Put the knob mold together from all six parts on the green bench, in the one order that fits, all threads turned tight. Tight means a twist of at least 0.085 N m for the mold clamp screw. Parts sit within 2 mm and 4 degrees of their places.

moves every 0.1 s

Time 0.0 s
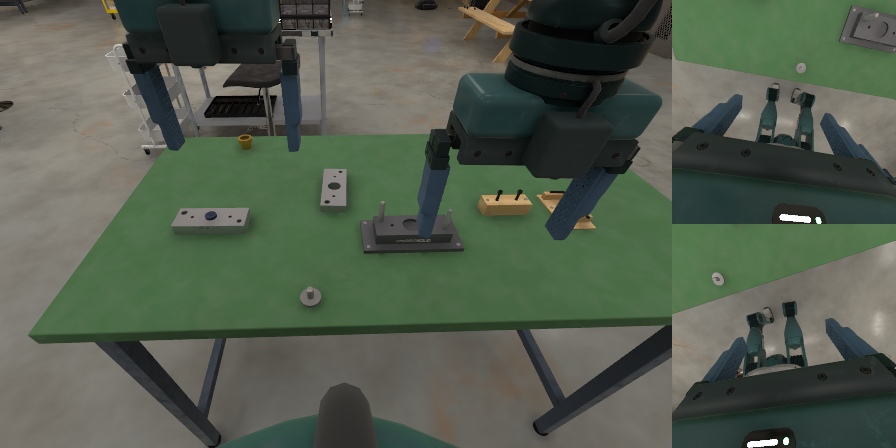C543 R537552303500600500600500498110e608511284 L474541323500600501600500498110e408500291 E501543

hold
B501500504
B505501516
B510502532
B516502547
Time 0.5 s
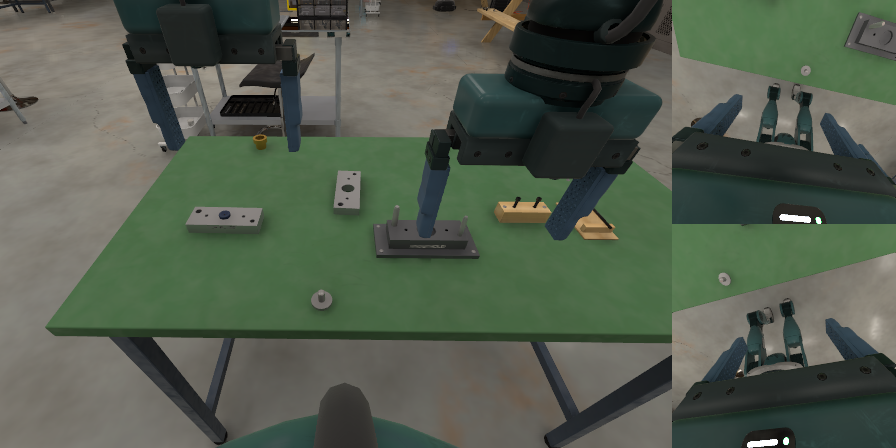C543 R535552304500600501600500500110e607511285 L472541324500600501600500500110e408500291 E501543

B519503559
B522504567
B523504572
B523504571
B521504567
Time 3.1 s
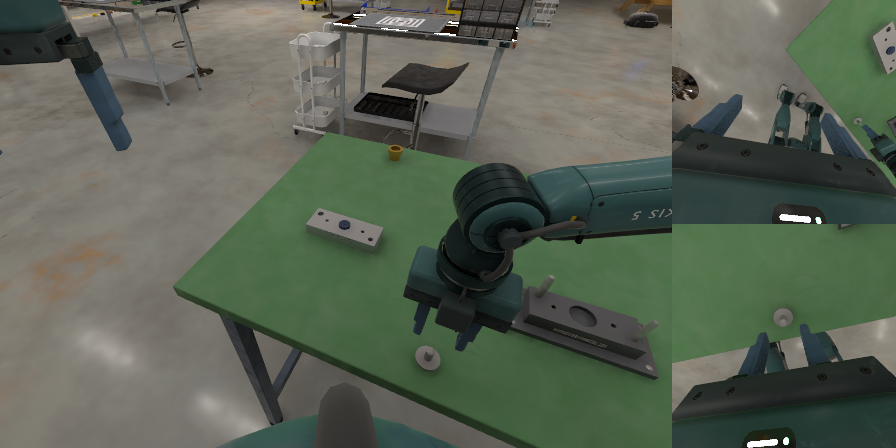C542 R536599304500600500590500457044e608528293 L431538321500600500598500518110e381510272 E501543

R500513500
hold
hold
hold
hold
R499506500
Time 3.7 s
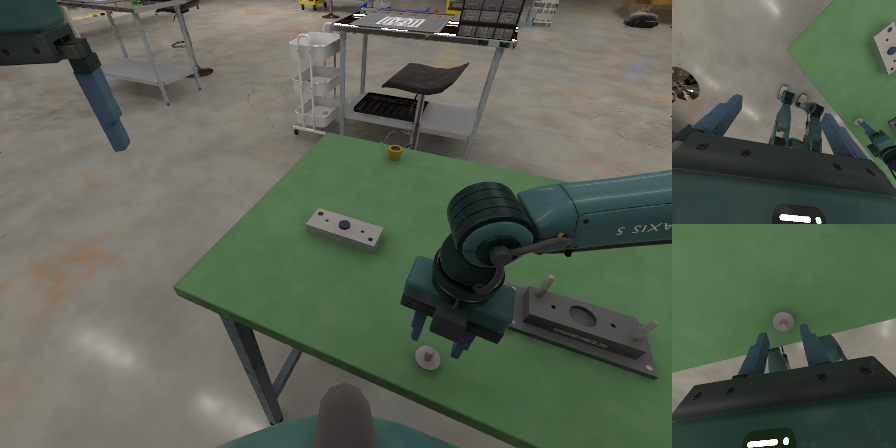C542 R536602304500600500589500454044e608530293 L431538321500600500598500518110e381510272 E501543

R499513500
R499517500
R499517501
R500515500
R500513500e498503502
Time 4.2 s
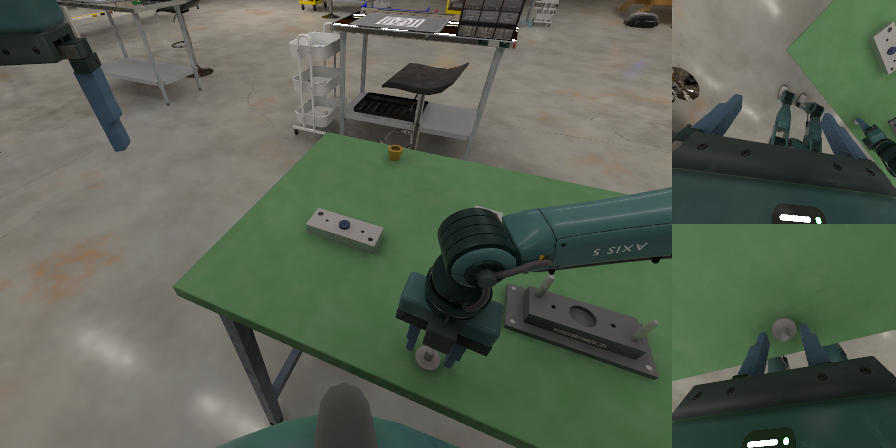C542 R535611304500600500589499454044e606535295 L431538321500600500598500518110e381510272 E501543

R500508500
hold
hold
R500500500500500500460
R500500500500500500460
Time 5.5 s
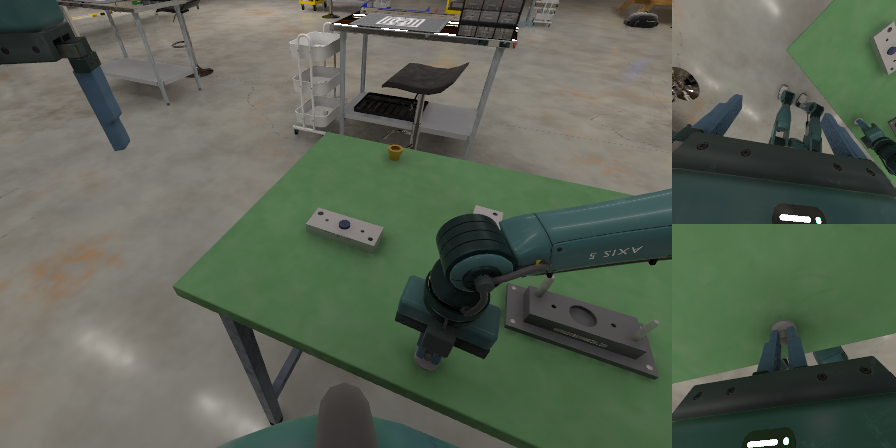C542 R535612304500600500589500454011e606534295 L431538321500600500598500518110e381510273 E501543

R500489500500503500500
R500476500500507500500
R500462500500516500500
R502454501500525500500
R510453503500533500500
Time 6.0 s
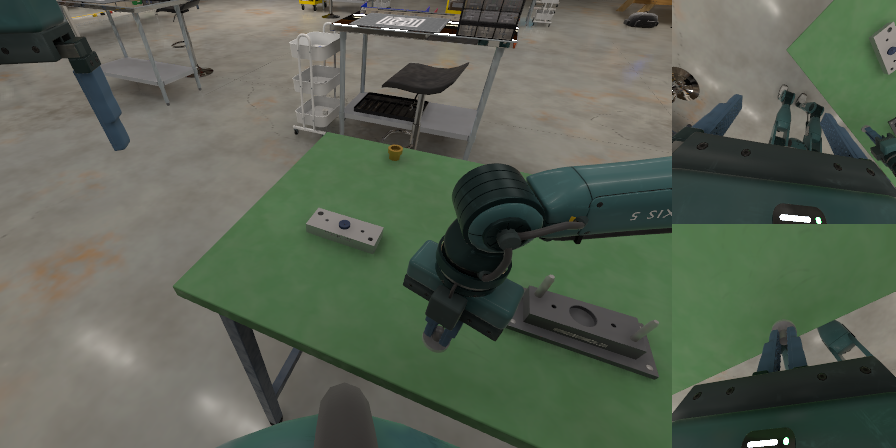C542 R536595304500600500572500431011e608528292 L431538321500600500598500518110e381510272 E501543

R521460505500538500500e518480478
R534474507500540500500
R545487510500541500500
R551496511499540500500
R553499512499539499500
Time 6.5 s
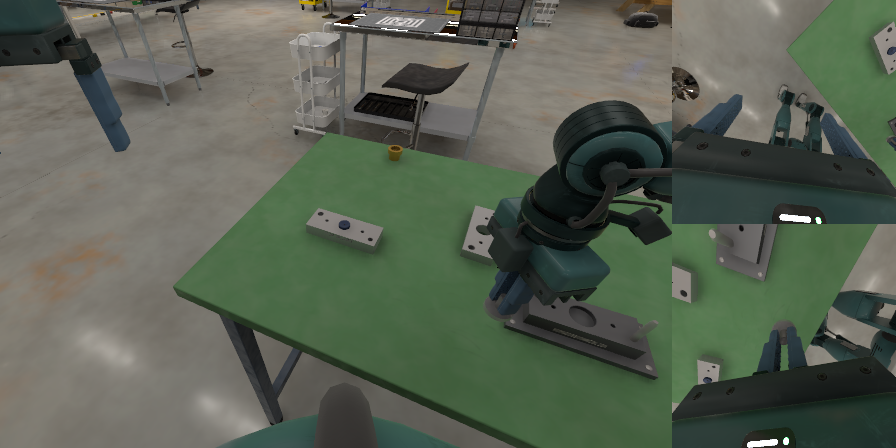C542 R557585308499600500507500400011e622525276 L431538321500600500598500518110e381510272 E501543

R553500511500538499500
R553500512500538499500
R553500512500538499500
R552500512500538499500
R550503511500539500500
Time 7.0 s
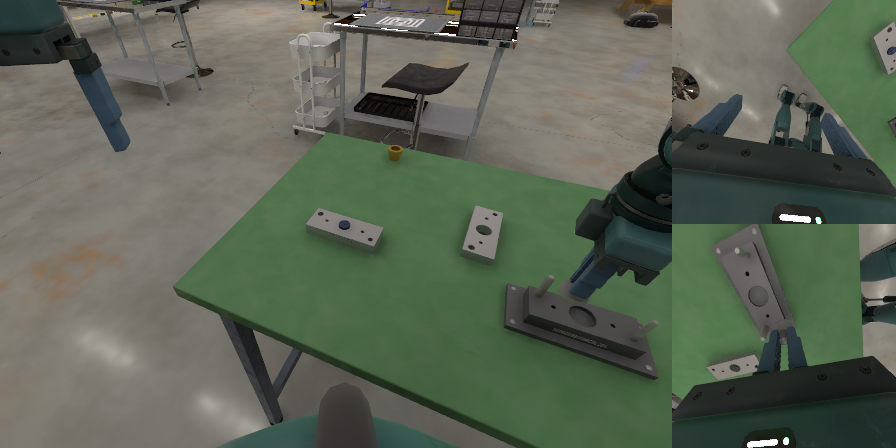C542 R582585313500600500447500415011e632531257 L431538321500600500598500518110e381510272 E501543

R546507510500538500500
R532518507500535499500e503504488
R516527504500531499500e501502496
R505528502500525499500
R501524500500518500500
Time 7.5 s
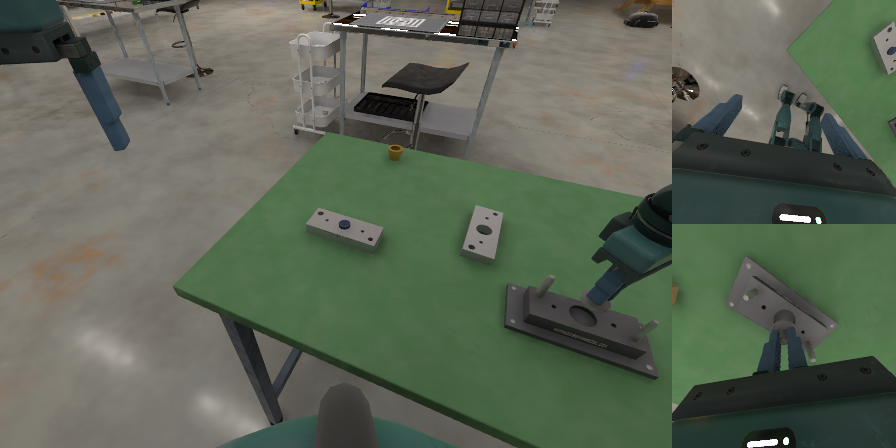C542 R597596316500600500407500464011e634534252 L431538321500600500598500518110e381510272 E501543

R500513500501509500500
R500504500501503500500
hold
hold
R500501500
R500503499
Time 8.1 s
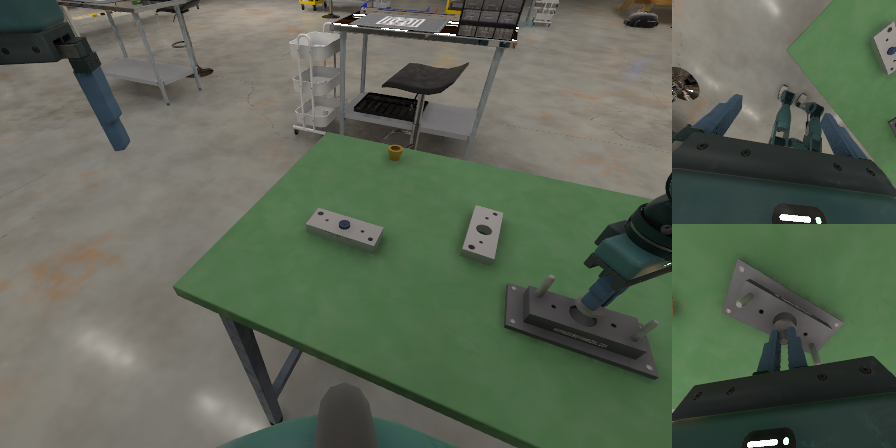C542 R597599316500600501405500469011e634535252 L431538321500600500598500518110e381510272 E501543

R499505499
R499506499
R499506499
R500505498
R500505499
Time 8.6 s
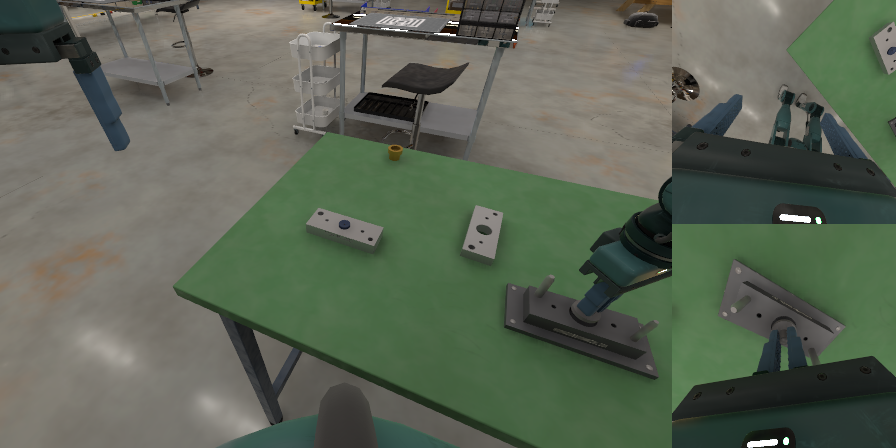C542 R597602316500600500405500469011e634535251 L431538321500600500598500518110e381510272 E501543

R500506500
R500506500
R500506500
R500506500
R500504500
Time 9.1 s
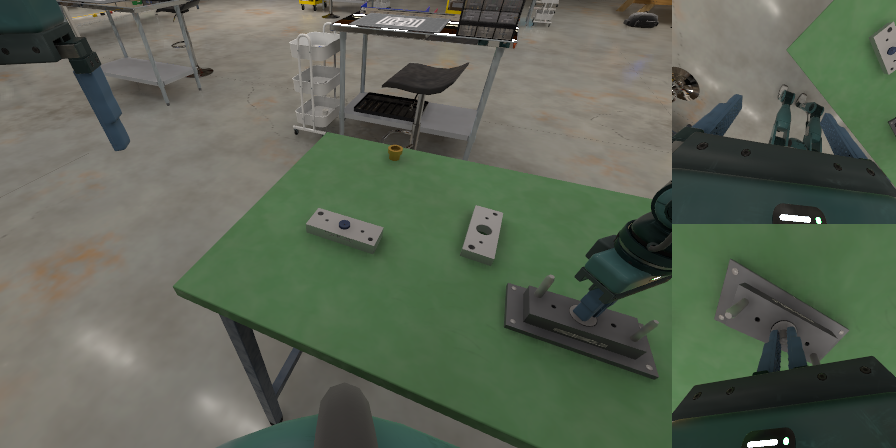C542 R597605316500600500405500469011e633536252 L431538321500600500598500518110e381510273 E501543

hold
hold
R500500500
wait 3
R500500500500500500519
hold
hold
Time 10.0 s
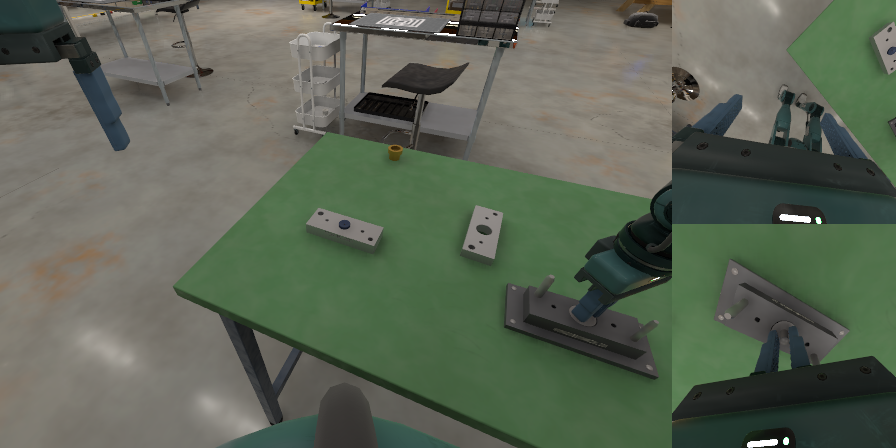C542 R597605316500600501405500469020e634536252 L431538321500600500598500518110e381510273 E501543

hold
hold
R500492500
R500482500499501500540
R499470502499505500540
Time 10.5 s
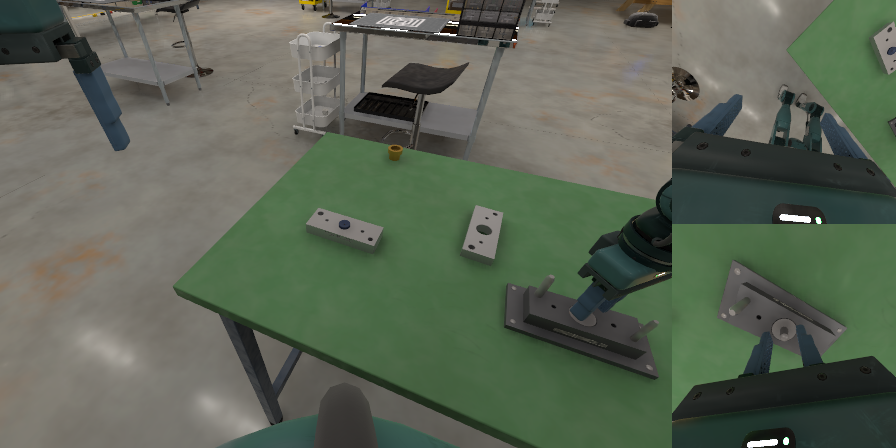C542 R597603315500600500405500469034e634535251 L431538321500600500598500518110e381510272 E501543

R498461506500510500540
R493469521500514500532
R487485537499516500500
R483498547499517500500e481487548
R482502549500518500500e478488546
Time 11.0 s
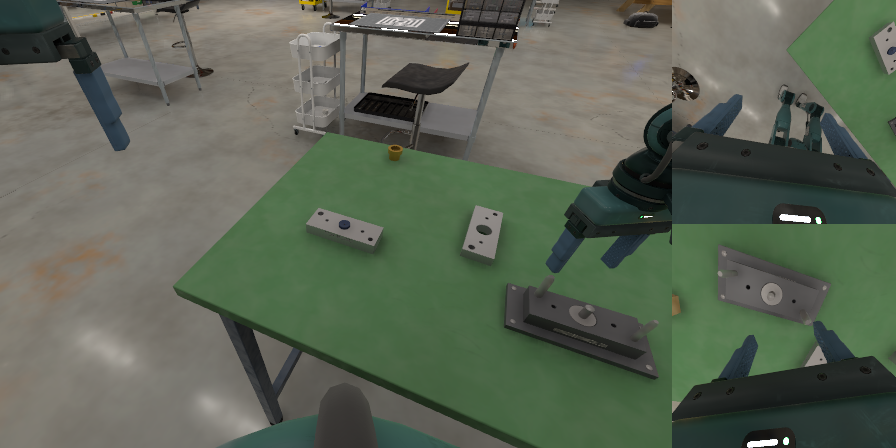C542 R593590326500600499400500490079e629530265 L431538321500600500598500518110e381510273 E501543

R483503548501518500500e476492543 L500500500
R483505548501517500500e473497542
R484510548501517500500e470500541
R484516546500518500500
R485522542500518500500
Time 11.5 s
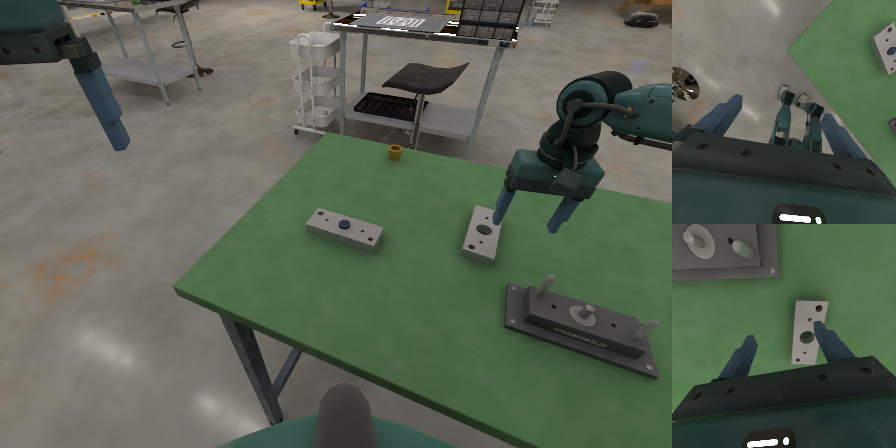C542 R583594354499600499403500526080e614529287 L431538321500600500598500518110e381510273 E501543

R486527539501517500500
R490526530501514499500
R494520521501510499500
R497511511
R499505504501502500500
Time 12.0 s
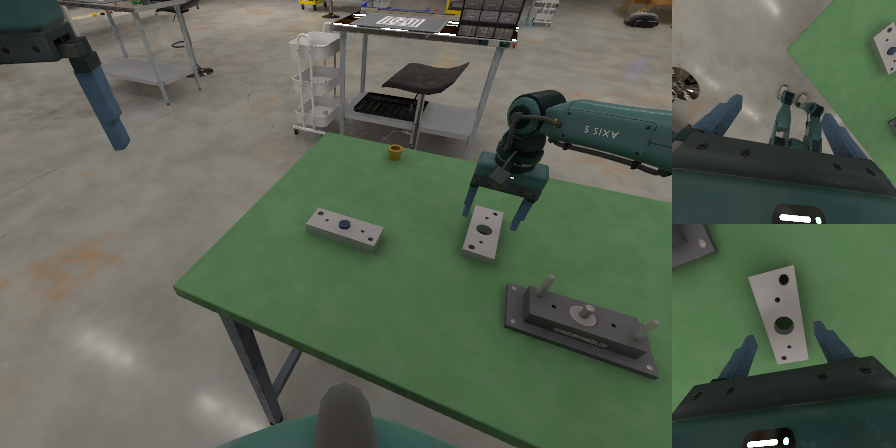C542 R578604368500600499411500546080e601535298 L431538321500600500598500518110e381510273 E501543

hold
hold
R501509498
R500518496
R500522497
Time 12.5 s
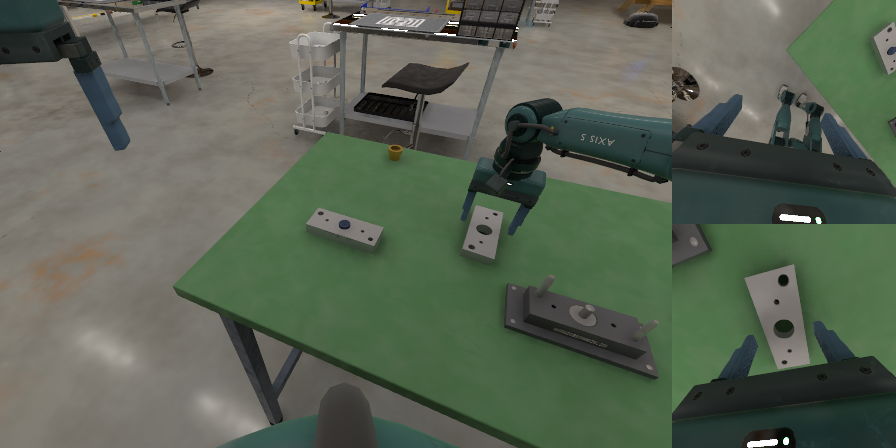C542 R578608367500600500412500547080e601536298 L431538321500600500598500518110e381510273 E501543

R500520499
R500512500
hold
hold
R500500500500500500466
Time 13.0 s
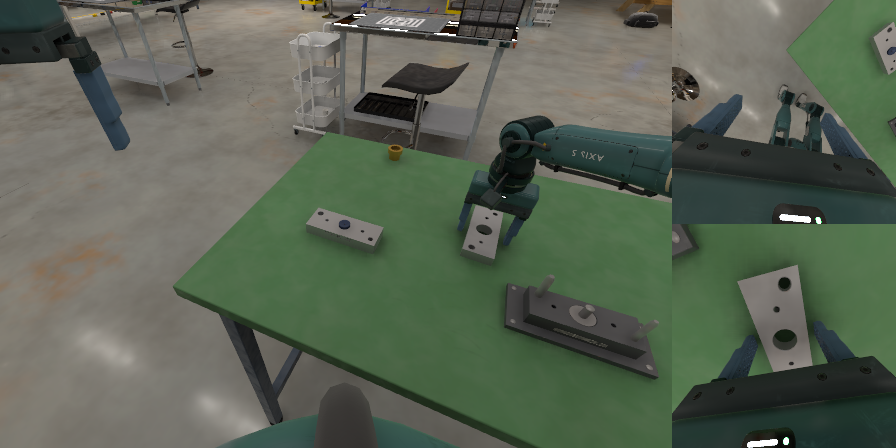C542 R578614367500600500412500547080e601539299 L431538321500600500598500518110e381510273 E501543

hold
hold
hold
hold
hold
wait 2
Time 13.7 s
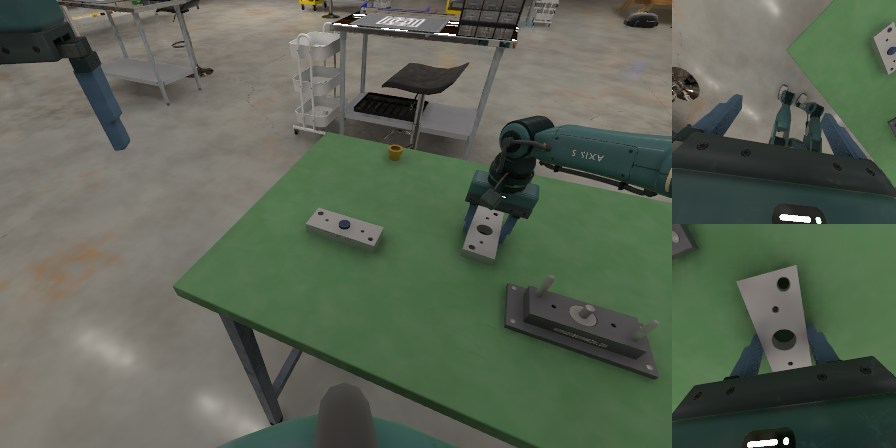C542 R578614367500600500412500547058e601539299 L431538321500600500598500518110e381510273 E501543

R500489500500502500500
R500476500500506500500
R500459501501515500500
R501450498500525500500
R504450488500533500500
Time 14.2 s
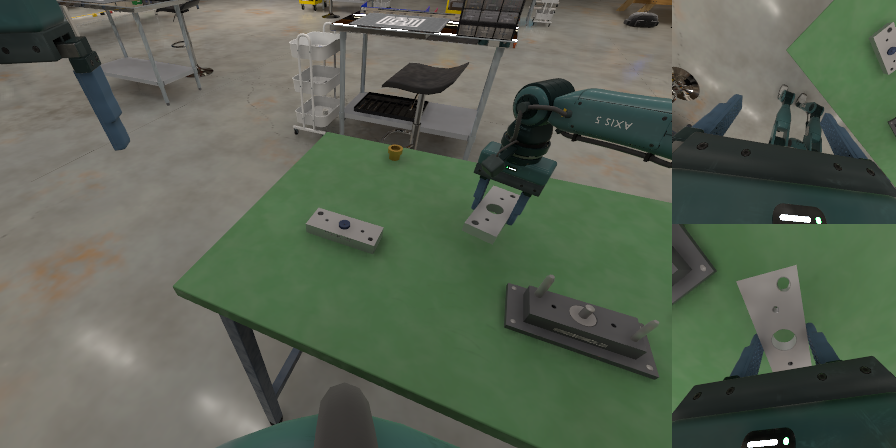C542 R579597366500600500428500569058e603532297 L431538321500600499598500518110e381510272 E501543

R508459477500539500500e521475480
R514475463499540500500e529482472
R517488454499540501500e535490463
R519498448499539501500e536497459
R519500448499537501500
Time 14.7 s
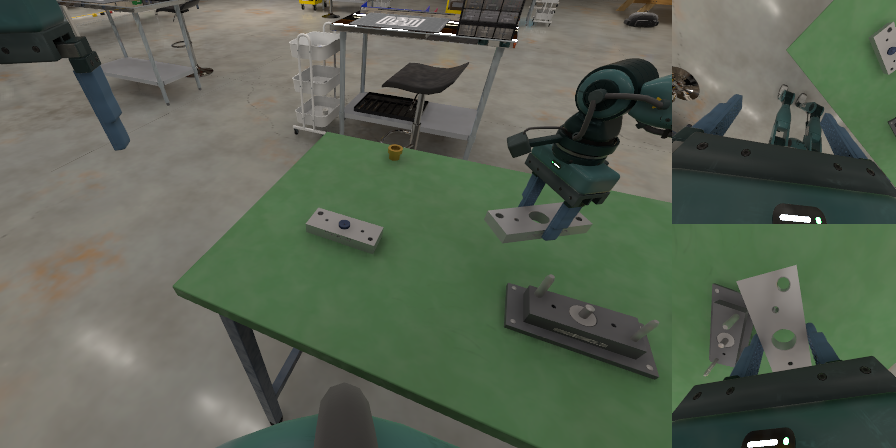C542 R586588345500600500491500600058e618525281 L431538321500600499598500518110e381510272 E501543

R518501449499536500500
R517501451499535500500
R514500460499528500500
R510500472500520500500
R505500486500511500500
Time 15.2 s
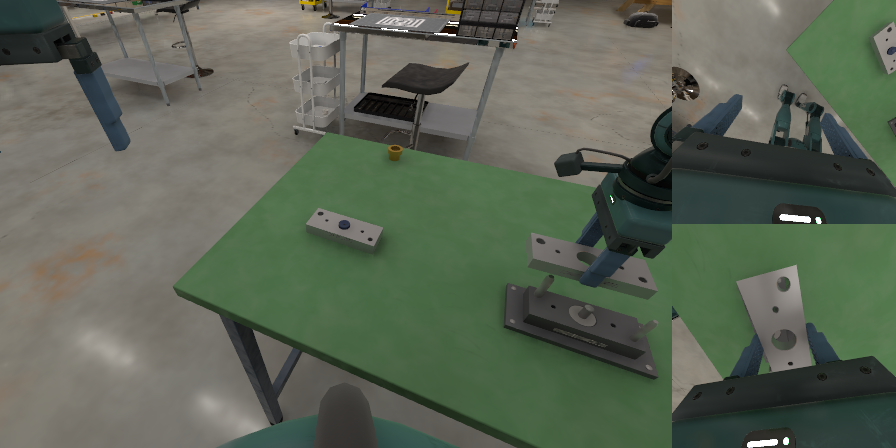C542 R593589325500600501540499592058e630529261 L431538321500600499598500518110e381510273 E501543

hold
hold
hold
R503500489
R507502479
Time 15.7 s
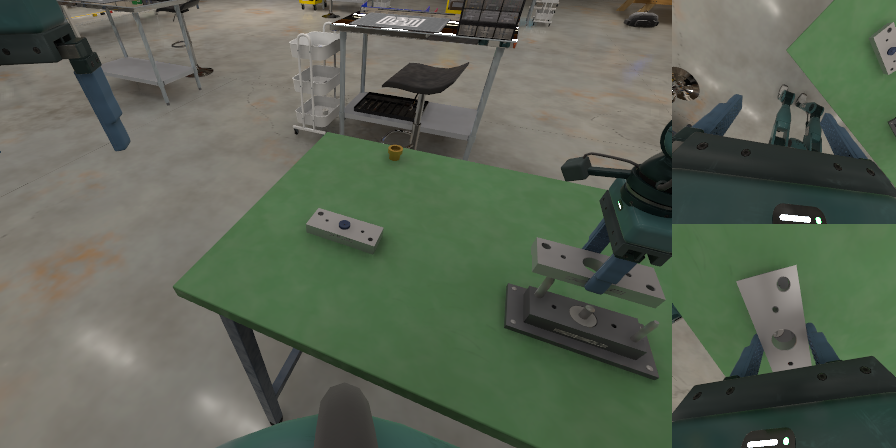C542 R595589321500600500541499591058e631529258 L431538321500600499598500518110e381510272 E501543

R508504477499500500500
R506506482
R503508490
R500509496
R500509499
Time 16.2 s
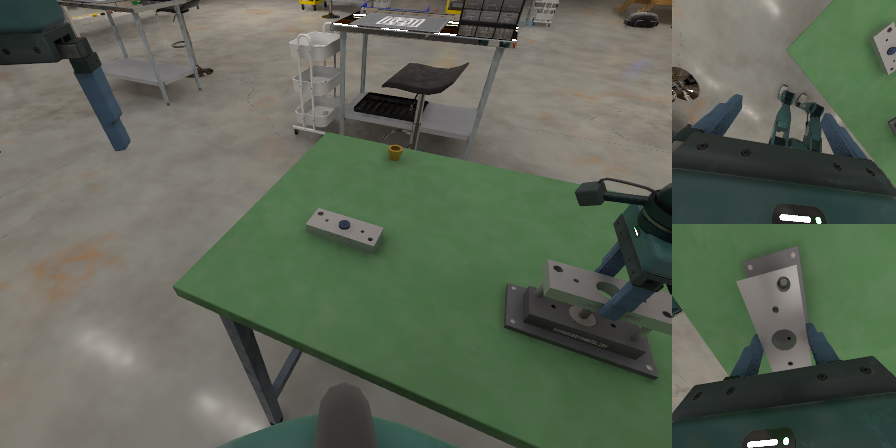C542 R597594315500600499541500591058e634533251 L431538321500600500598500518110e381510273 E501543

R500511500
R500514500
R500516500
R500516500
R500515499
